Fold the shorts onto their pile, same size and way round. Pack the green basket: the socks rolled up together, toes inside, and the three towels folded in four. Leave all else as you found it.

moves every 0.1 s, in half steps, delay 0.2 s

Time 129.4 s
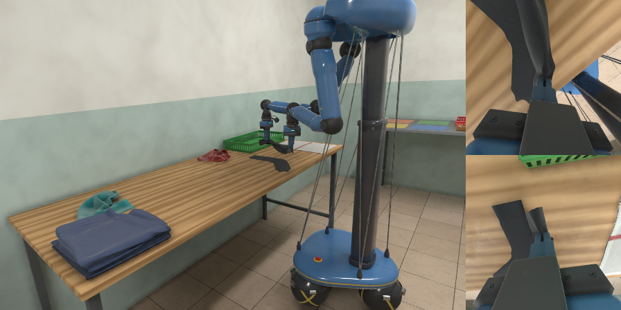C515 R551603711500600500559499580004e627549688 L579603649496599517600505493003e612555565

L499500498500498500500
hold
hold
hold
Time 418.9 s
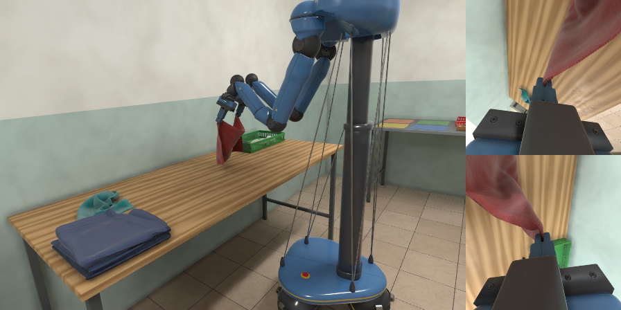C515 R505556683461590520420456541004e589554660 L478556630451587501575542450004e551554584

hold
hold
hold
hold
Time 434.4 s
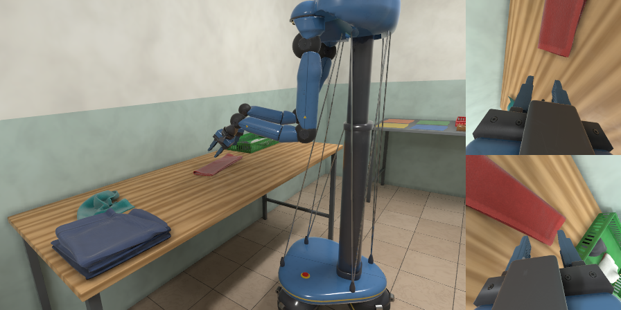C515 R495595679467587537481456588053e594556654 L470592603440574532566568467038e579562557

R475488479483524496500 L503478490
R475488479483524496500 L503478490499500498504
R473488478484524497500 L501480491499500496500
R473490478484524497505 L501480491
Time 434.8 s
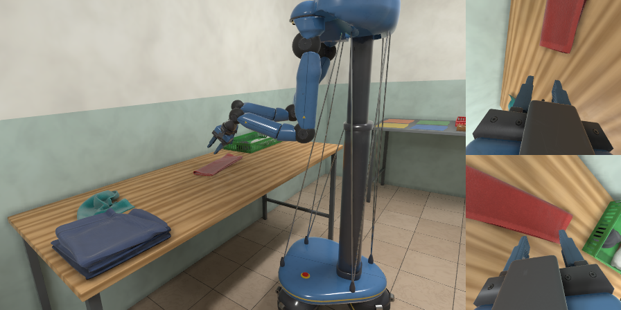C515 R490592675475592531496467594058e583551654 L470587601442576531568566467038e577562557

R473492480484524497500 L501480491497500499500
R471492481484524497500 L500480494497500499500
R470492481483524496500 L500480496499500498500
R469492480483524496505 L502482495499500498500
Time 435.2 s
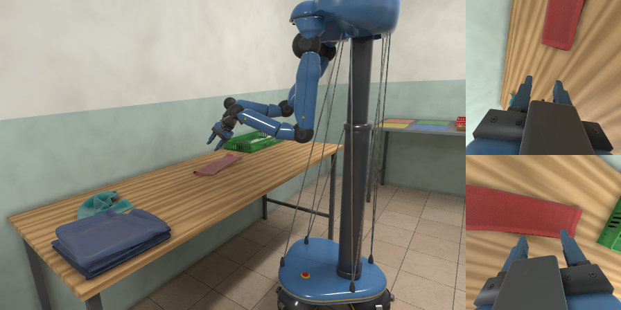C515 R483590669484596522516480597063e571542654 L470582598444577530569564466042e575562558

R469494480484526497500 L500484494497500499500
R468496482484526497500 L500484496497500499503
R473496484486522497500 L499484498
R478496487489516498500 L499488498499500498500
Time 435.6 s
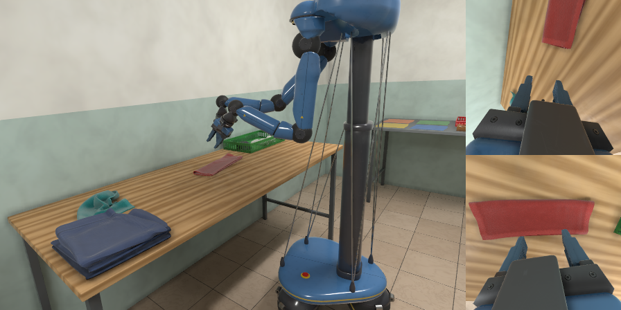C515 R476589665490599513534491593068e560533655 L470578597444578529570563465042e574562558

R483498489491512499500 L499492498
R489498493494508500503
L502498499
L502498499
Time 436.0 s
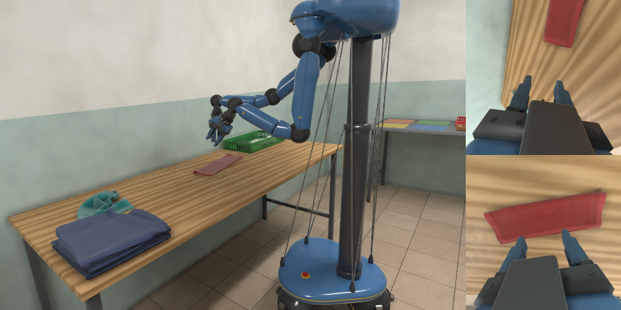C515 R471588662493600506545498589068e555526656 L470576597445579528570562465045e572562559

hold
R500500500500500500503
hold
hold
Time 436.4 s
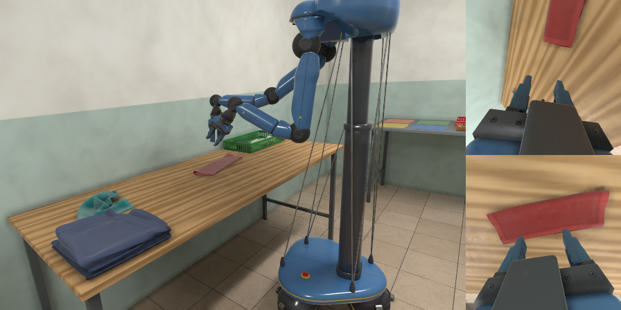C515 R471588662493600505546499589071e555526656 L470576597445579528570562465045e572562559

hold
R502508499e500510500 L500508500e500508500
R502522499e500524500 L500522500e500522500
R500536500e500536500 L500536500e500536500
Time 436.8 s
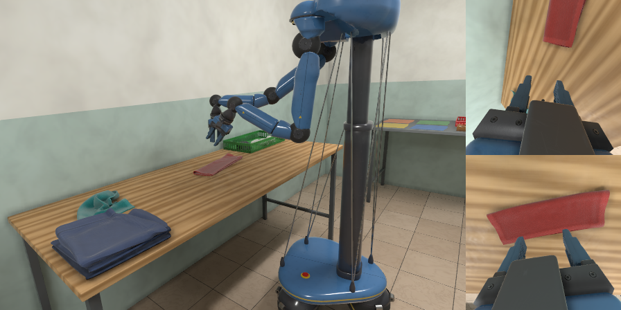C515 R471589662493600505546499589071e555527656 L470577597445579528570562465045e572563559

R500546500e500540500 L500546500e502542499
R500548500e500540500 L500550500e504542499
R500546500e500540500 L500546500e504540499
R500540500e500540500 L502538499e500540500
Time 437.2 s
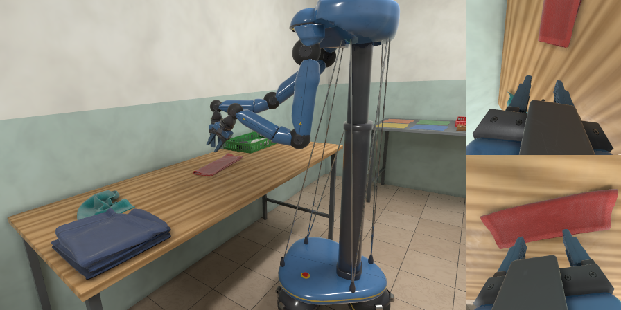C515 R471599662493600505546499589071e555535656 L470587597445579528570562465045e573571559

R500538500e500540500 L502536499e500540500
R500538500e500540500 L500538500e500540500
R500538500e500540500 L500540500e500540500
R500538500e500540500 L500538500e498540501
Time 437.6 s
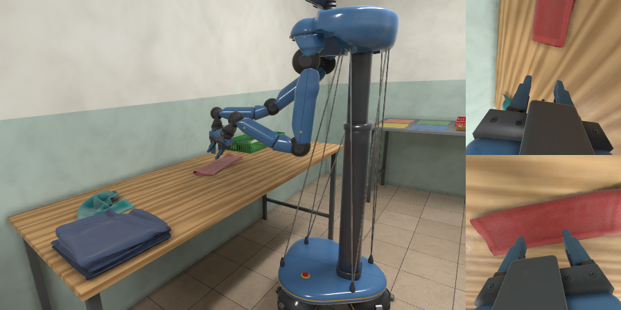C515 R471608662493600505546499589071e555544656 L470596597445579528570562465045e573580559

R500530500e500542500 L500530500e496540501
R500516500e502532499 L500516500e494530502
hold
hold
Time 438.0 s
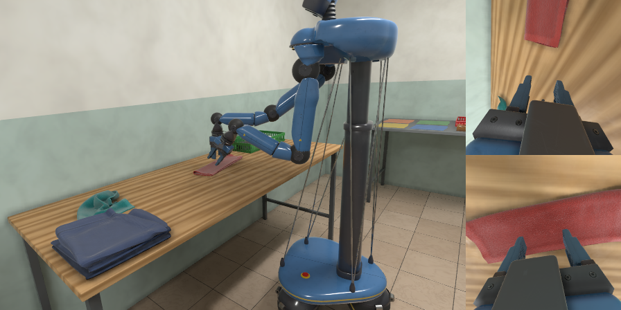C515 R471615662493600505546499589071e555553656 L470602597445579528570562465045e572588559

hold
hold
hold
R503506501
R504510500
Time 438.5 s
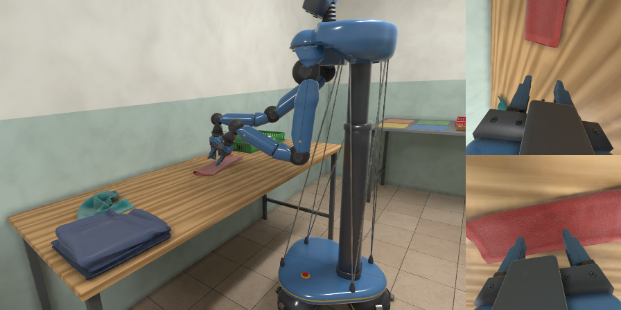C515 R471615662493600505546499589071e555553656 L470602597445579528570562465045e572588559

R505516502
R507520502502500499500
R507526502
R504528500
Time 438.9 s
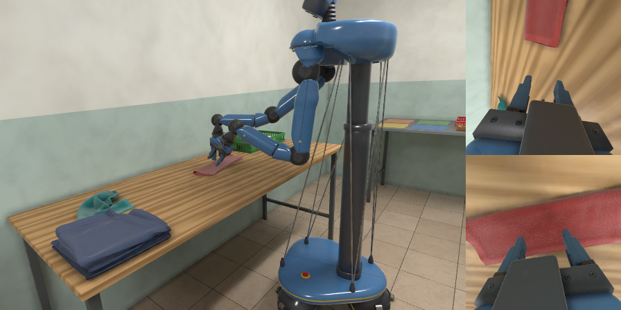C515 R472617663493600505546498589071e556554656 L470602597445579528570562465045e572588559

R503528501
R503528501
R500526500
R500520500
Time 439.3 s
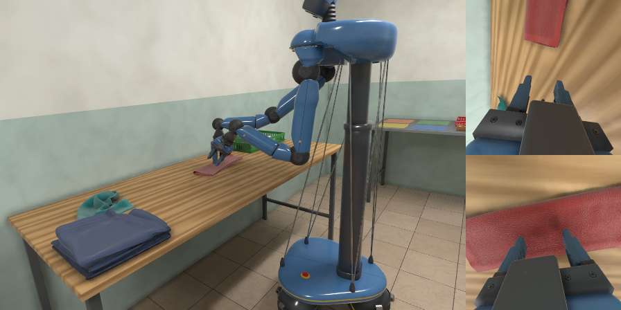C515 R473623663494600506546498589071e556554656 L470602597445579528570562465045e572588559

R500514500
R502510499500498500497
R502510499
hold
